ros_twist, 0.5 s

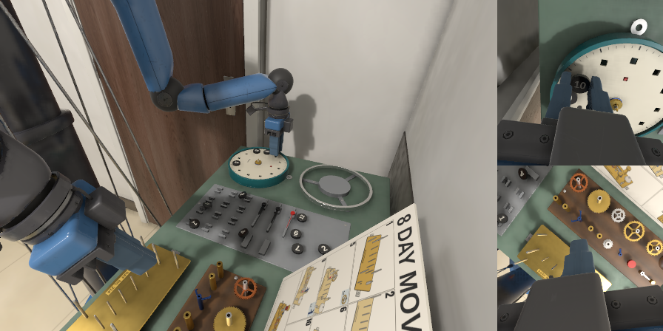R 346 -219 189, 34 31 -89, 67 -74 0, 0. L 416 346 54, 0 1 -100, -17 -98 -1, 24. Base. Camera 544 -371 477, -25 79 -56, 96 29 -2

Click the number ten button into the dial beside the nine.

right_twist: {linear: {x: 0.000, y: 0.000, z: 0.000}, angular: {x: 0.00, y: 0.00, z: 0.00}}
right_gripper: {position: 0.000}
left_twist: {linear: {x: 0.000, y: 0.001, z: -0.024}, angular: {x: 0.00, y: 0.00, z: 0.00}}
left_gripper: {position: 0.039}
cmd_vel: {linear: {x: 0.000, y: 0.000}, angular: {z: 0.000}}
